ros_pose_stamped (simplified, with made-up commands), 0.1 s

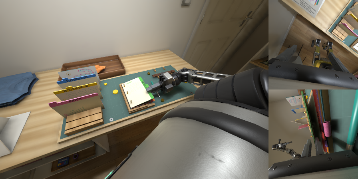R 282 -315 78, 35 91 -23, -8 -21 -97, 14. L 298 248 364, 0 0 -100, 0 -100 0, 110. Base. Head -41 48. Camera 99 -52 428, 51 -45 -74, -66 -75 0
right_pose: {position: {x: 0.2818, y: -0.3148, z: 0.0779}, orientation: {x: -0.770, y: 0.146, z: -0.115, w: 0.611}}
right_gripper: {position: 0.0138}
left_pose: {position: {x: 0.2983, y: 0.2481, z: 0.3636}, orientation: {x: 1.000, y: -0.001, z: 0.000, w: 0.001}}
left_gripper: {position: 0.1100}
base: {forward: 0.0000, left: 0.0000, turn_left: 0.000}
head: {pan: -0.722, tilt: 0.830}

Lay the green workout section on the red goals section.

right_pose: {position: {x: 0.2736, y: -0.3381, z: 0.0804}, orientation: {x: -0.769, y: 0.146, z: -0.115, w: 0.611}}
left_pose: {position: {x: 0.2983, y: 0.2482, z: 0.3636}, orientation: {x: 1.000, y: 0.000, z: 0.000, w: 0.001}}
